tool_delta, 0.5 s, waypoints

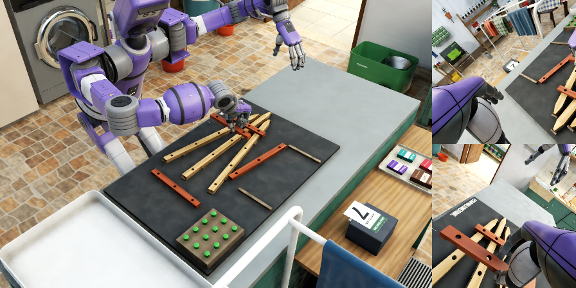R 68 910 1146, 0 100 0, 69 0 72, 15, tips 15 31 124, 24 61 125, 7 61 126, -11 43 56. L 253 778 1373, 0 100 0, -54 0 84, 96, tips 15 12 123, 21 -106 124, 4 -106 125, -13 -107 122. Base. Camera 1007, 0 65 76, 100 0 0

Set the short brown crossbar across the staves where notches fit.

R501501499500500500485t502519493i499491497m499490496r500500500 L499502500500500500500 B508491500
